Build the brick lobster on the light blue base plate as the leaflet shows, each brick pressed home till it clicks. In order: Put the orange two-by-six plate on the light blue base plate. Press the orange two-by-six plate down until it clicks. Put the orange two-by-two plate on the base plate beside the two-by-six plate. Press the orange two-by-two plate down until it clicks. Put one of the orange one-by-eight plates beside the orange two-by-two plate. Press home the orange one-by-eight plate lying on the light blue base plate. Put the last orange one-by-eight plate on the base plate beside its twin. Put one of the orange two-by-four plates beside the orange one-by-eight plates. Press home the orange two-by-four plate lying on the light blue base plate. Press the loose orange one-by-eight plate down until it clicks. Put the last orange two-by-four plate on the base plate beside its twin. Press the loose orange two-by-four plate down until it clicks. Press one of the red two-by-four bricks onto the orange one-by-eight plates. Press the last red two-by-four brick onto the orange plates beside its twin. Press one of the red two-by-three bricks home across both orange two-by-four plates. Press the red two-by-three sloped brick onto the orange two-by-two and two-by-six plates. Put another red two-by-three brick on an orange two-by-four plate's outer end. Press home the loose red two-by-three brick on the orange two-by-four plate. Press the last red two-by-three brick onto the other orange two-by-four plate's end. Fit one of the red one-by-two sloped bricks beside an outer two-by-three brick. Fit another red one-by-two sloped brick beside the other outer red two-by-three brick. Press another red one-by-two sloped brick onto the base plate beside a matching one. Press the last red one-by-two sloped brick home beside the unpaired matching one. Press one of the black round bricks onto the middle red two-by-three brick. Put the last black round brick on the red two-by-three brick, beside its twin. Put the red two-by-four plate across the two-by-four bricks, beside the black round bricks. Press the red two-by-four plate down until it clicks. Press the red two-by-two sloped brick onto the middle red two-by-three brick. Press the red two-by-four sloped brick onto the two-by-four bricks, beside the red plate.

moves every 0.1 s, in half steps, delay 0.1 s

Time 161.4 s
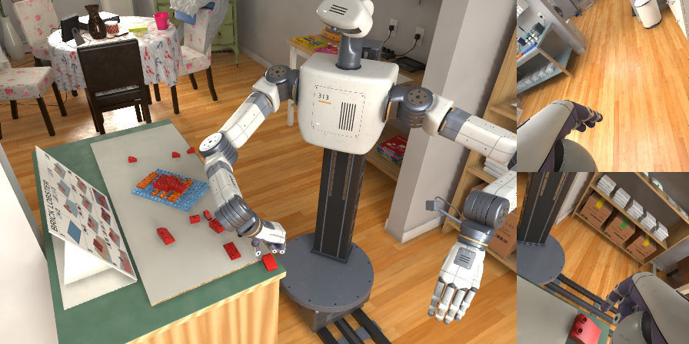C535 R502707443500600500591500542029t515517624i515577625m506544574r490541566l479539560e463665507 L600688392500600500557500582096t515512623i521394624m504394625r487393622l472396602e677645465

R501544502
R500536500
R500522500e501500498
hold
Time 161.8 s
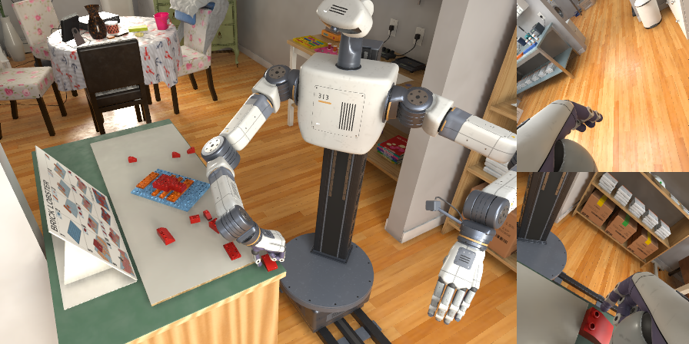C535 R502716443500600500591500541029t515517624i515577625m506544574r490541566l479539560e464668507 L600688392500600500557500582096t515512623i521394624m504394625r487393622l472396602e677645465

hold
hold
R500480500
R500460500
